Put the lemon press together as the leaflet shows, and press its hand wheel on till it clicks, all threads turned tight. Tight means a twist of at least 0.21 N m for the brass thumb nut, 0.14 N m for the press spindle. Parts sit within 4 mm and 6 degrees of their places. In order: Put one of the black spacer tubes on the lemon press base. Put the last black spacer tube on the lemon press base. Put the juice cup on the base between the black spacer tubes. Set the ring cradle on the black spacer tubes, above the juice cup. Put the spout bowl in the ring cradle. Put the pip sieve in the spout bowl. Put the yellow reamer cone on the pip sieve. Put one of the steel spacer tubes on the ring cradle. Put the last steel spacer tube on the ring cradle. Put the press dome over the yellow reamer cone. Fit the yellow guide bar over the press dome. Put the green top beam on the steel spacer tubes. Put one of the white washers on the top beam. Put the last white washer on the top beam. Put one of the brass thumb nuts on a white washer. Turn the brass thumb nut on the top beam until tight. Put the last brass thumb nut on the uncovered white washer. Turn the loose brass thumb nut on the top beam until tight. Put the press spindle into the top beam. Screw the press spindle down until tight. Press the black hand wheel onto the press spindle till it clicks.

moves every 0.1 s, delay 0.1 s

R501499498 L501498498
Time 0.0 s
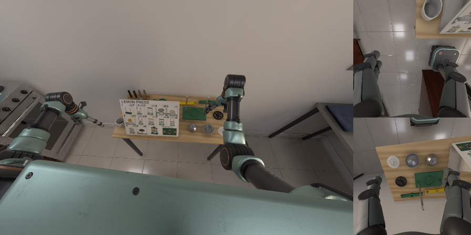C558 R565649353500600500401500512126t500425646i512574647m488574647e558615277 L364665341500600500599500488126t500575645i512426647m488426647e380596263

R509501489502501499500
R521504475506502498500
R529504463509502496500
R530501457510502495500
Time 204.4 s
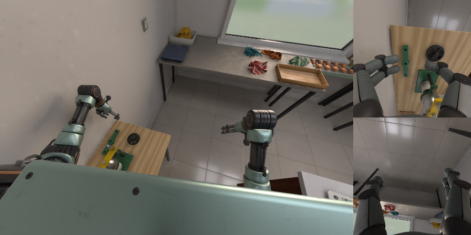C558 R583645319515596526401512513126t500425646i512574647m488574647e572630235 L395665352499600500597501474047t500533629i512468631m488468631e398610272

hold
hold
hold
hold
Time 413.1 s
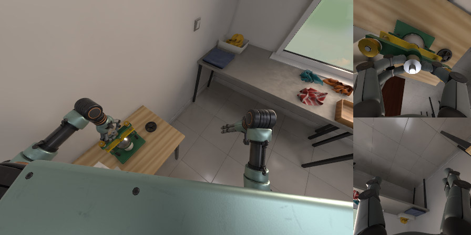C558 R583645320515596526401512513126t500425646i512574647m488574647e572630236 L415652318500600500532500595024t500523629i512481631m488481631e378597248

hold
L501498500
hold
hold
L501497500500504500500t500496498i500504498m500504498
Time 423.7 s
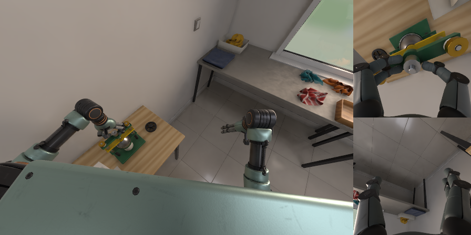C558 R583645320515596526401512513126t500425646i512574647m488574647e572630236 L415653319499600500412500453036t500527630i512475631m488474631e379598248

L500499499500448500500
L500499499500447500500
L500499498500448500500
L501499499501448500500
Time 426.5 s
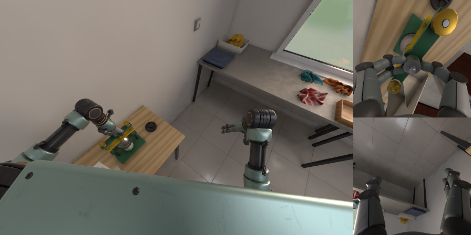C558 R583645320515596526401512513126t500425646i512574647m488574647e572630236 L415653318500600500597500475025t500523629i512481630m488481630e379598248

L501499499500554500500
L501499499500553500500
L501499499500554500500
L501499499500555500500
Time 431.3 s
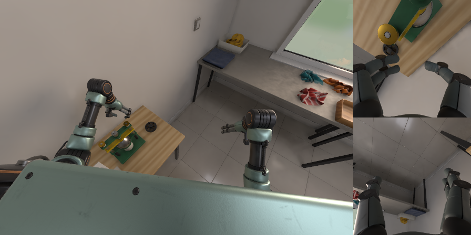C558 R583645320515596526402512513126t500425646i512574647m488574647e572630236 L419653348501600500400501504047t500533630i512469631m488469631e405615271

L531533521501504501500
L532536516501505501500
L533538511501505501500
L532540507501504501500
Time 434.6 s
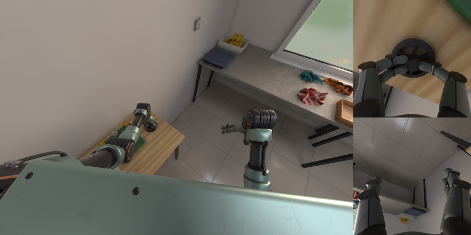C558 R583645320515596526401512513126t500425646i512574647m488574647e572630236 L450707359500600500401500516020t500521629i512484630m488484630e444619285

hold
L499500499i500513493
Lt500485492
L499500500500500500500t500484492m500514493
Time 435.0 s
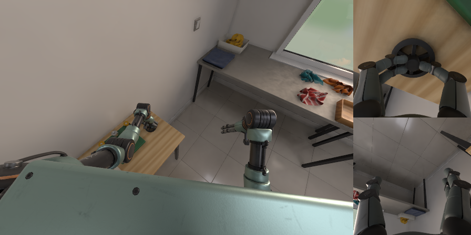C558 R583645320515596526401512513126t500425646i512574647m488574647e572630236 L450707359500600500401500516020t500521629i512484631m488484630e444619285

hold
L499500499
hold
L498489500500502500500
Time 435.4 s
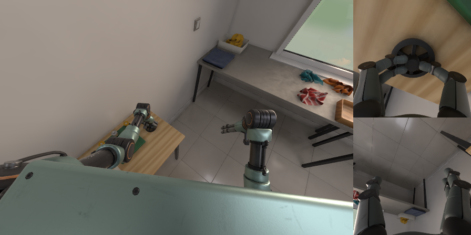C558 R583645320515596526401512513126t500425646i512574647m488574647e572630236 L449707360500600500401500516020t500521629i512484631m488484630e444619286

L495469501500505500500
L490454503500509500500t500485492i500514492
L483450504500513500500
L476452503500516500500
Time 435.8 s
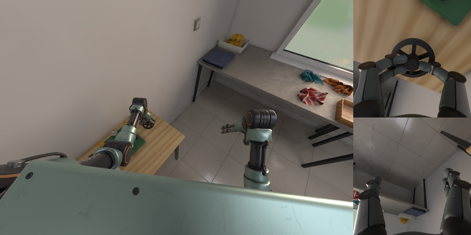C558 R583645320514596526401511513126t500425646i512574647m488574647e572629236 L446693360500600500404500526020t500520629i512484631m488484631e441621282

L471455500499517500500
L467457497499519500500
L465459494500521500500
L464460490500522500500
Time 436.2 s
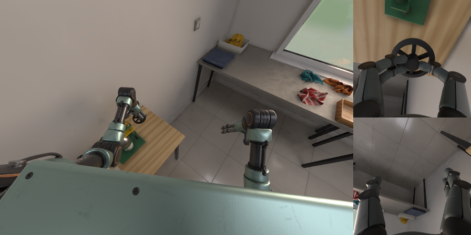C558 R583645320514596526401512513126t500425646i512574647m488574647e572630236 L433674360500600500414500552020t500520629i512484631m488484631e431620281

L464460486499522500500
L467462481499521500500
L471462476500521500500
L476464470500521500500i500515491m500515492
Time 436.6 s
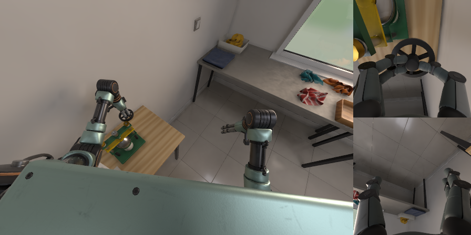C558 R583645320515596526401512513126t500425646i512574647m488574647e572629236 L418657354500600500436500577020t500520629i512484631m488484631e414617277

L481464463500520500500
L490469458499518499500
L497473454499517500500
L503479453499515500500
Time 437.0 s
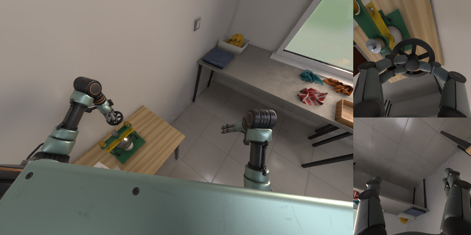C558 R583645320515596526401512513126t500425646i512574647m488574647e572629236 L411642338500600500462500592020t500520629i512484631m488484631e392608266

L508487455500511499500
L510498465499507499500
L508507476499503499500
L505509488
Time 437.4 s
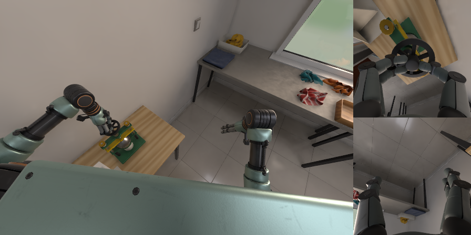C558 R583645320515595526401512513126t500425646i512574647m488574647e572630237 L414639321499600500477500597020t500520629i512484631m488484631e373587255

L502505496500500499500
L501501499
hold
hold
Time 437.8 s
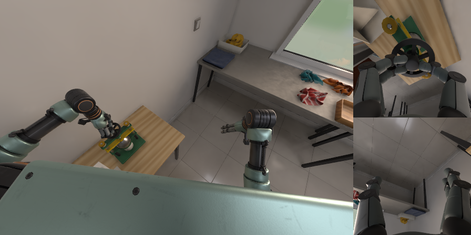C558 R583645320515596526401512513126t500425646i512574647m488574647e572630236 L415641319500600500477500597020t500520629i512484631m488484631e371583253

hold
Lt500486493i500515490
hold
L501498499
hold
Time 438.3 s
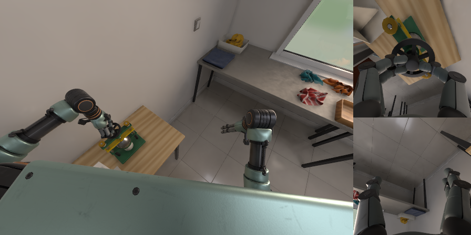C558 R583645320515596526401512513126t500425646i512574647m488574647e572630236 L415641319500600500477500597020t500520629i512484631m488484631e371583253

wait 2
L501499498499500499500
L501500497497500498500
L501501497496500498500
L501502498
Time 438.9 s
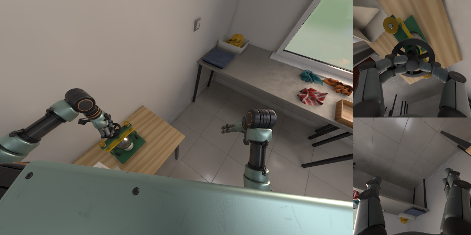C558 R583645320515596526401512513126t500425646i512574647m488574647e572630236 L415641318502600497477503597020t500520629i512484631m488484631e371584253

L501503499
L500504498
L500504498
L500504499
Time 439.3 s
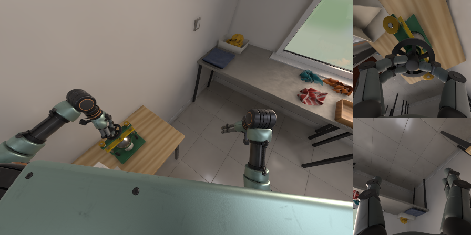C558 R583645320515596526401512513126t500425646i512574647m488574647e572630236 L415643318503600495477505597020t500520629i512484631m488484631e373588253

L501504499
L501504499
L501502499
L501499499
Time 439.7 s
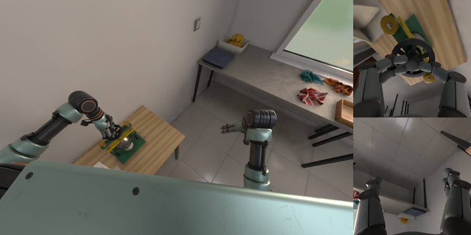C558 R583645320515596526401512513126t500425646i512574647m488574647e572630236 L415645318503600495477505597020t500520629i512484631m488484631e374591252

hold
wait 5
L501501498
L501503498
L501506498t500486494i500516489
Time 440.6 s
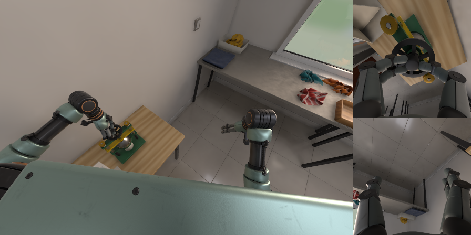C558 R583645320515596526401512513126t500425646i512574647m488574647e572630237 L415645318503600496477505597020t500520629i512484631m488484631e375591252

L500508499
L500510499t500484491i500513493m500514493
L500512499
hold
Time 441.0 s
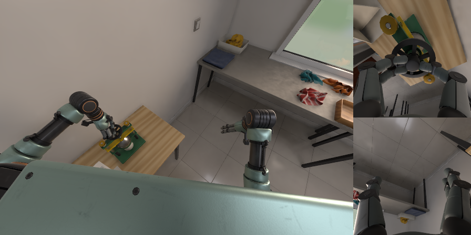C558 R583645321515595526401512513126t500425646i512574647m488574647e572630237 L415646319502600496477504597020t500521628i512484630m488484630e375593253

L501511499
hold
hold
L500507499
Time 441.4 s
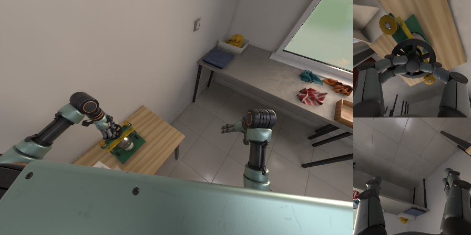C558 R583645321515595526401512513126t500425646i512574647m488574647e572630238 L415647319502600496477504597020t500521627i512484628m488484629e375593253

L500504499
L501501499
L501498499
L501496499
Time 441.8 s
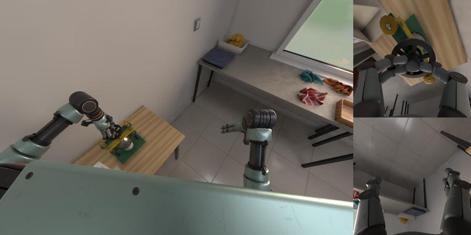C558 R583645320515596526401512513126t500425646i512574647m488574647e572630237 L415646318503600495477505597020t500521628i512484629m488484630e375592252

L501495499
hold
hold
L501498498
hold
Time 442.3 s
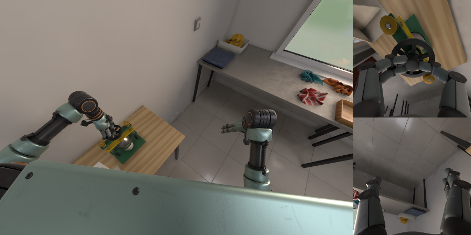C558 R583645320515596526402512513126t500425646i512574647m488574647e573630236 L415646318503600495477505597020t500520629i512483631m488484631e375591252

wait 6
Lt500486493
Lt500493497i500507497m500507497
Lt500501500i500500501m500500501
L501497499t500502500i500498500m500498500
Lt500503500i500497500m500497500
